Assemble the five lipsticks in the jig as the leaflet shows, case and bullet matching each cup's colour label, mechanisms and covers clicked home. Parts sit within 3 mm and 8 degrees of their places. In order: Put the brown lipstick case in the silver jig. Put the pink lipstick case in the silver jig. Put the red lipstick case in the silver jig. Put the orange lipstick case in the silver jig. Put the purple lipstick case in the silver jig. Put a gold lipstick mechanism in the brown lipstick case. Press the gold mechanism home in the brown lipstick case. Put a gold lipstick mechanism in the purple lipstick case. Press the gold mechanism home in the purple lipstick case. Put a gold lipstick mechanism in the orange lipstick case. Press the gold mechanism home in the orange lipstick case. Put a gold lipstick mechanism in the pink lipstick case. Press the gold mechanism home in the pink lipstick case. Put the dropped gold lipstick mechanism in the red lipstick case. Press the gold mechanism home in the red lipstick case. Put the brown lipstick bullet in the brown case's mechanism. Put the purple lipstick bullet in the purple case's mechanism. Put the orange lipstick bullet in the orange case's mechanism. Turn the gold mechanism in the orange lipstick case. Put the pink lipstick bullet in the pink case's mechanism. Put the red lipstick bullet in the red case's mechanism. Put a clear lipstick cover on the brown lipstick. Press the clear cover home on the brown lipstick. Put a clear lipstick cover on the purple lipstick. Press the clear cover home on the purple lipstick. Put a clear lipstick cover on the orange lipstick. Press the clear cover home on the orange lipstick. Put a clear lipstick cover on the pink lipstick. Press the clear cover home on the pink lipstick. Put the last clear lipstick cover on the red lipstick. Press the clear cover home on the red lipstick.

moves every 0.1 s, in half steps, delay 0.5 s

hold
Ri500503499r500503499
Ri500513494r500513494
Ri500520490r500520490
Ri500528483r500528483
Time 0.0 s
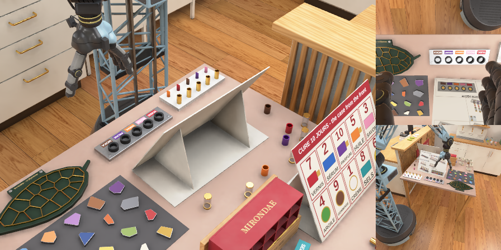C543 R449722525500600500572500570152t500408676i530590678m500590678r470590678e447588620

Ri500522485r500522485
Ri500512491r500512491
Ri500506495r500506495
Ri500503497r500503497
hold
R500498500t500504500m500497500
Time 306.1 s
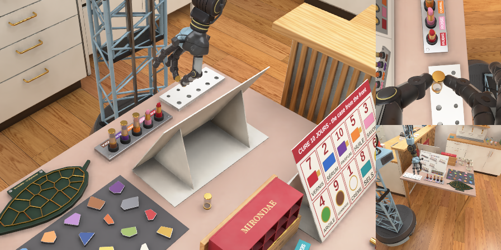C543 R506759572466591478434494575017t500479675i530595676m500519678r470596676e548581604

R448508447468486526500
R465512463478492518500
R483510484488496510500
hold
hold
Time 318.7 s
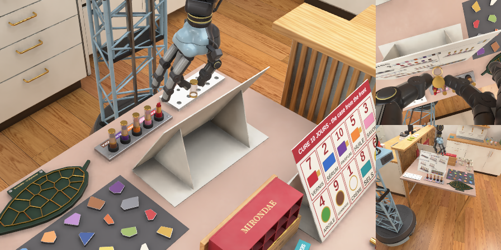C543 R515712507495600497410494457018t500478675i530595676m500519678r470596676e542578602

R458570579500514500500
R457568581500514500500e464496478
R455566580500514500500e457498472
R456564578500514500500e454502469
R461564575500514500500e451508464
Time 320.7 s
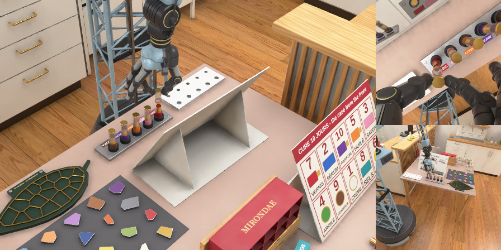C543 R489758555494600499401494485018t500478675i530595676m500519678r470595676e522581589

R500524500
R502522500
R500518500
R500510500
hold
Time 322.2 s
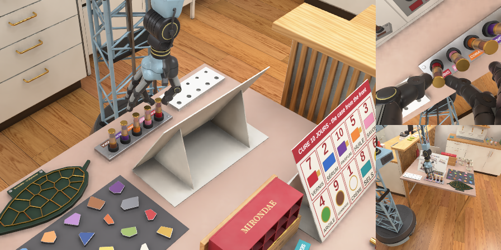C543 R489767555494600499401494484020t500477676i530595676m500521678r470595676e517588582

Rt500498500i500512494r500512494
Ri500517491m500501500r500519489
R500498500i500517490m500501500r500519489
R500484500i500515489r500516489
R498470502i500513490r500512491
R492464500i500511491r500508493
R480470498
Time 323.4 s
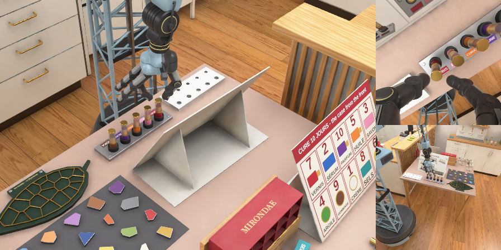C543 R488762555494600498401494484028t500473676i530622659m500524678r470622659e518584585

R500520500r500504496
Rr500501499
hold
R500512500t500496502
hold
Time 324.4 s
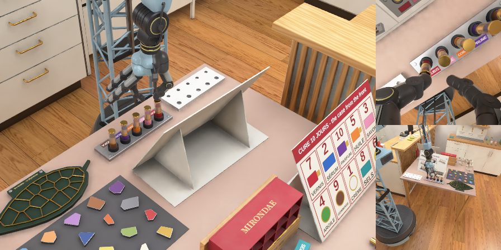C543 R482763553495600499401495484025t500476674i530625657m500525678r470625657e512584583

R486384515t500493499m500510500
R487394513t500492499m500511500
R490422510t500490500m500512500
R492454508t500489500m500512500
R495480503t500488500m500512500
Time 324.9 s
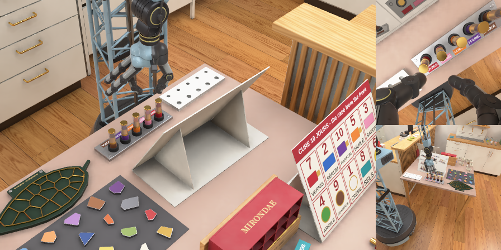C543 R481752554495600498401494484039t500466677i530625657m500528678r470625657e515578588

Rt500487500m500512500
hold
hold
hold
hold
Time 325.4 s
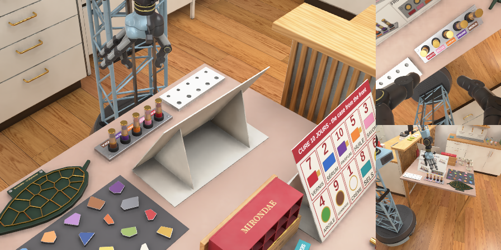C543 R479732557495600498401494484068t500454676i530625657m500545678r470625657e520563603

hold
hold
hold
hold
hold
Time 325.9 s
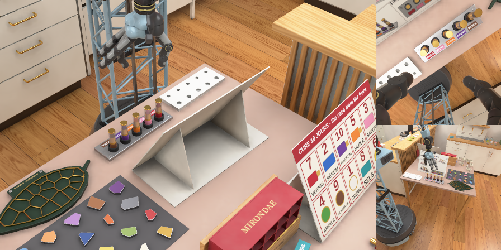C543 R479732557494600499401494484089t500443676i530625657m500555678r470625657e520563603

hold
hold
hold
hold
hold
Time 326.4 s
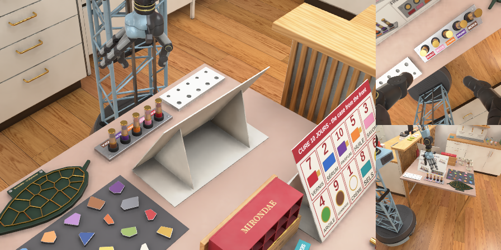C543 R479732557494600499402494484089t500443676i530625657m500555678r470625657e520563603

done
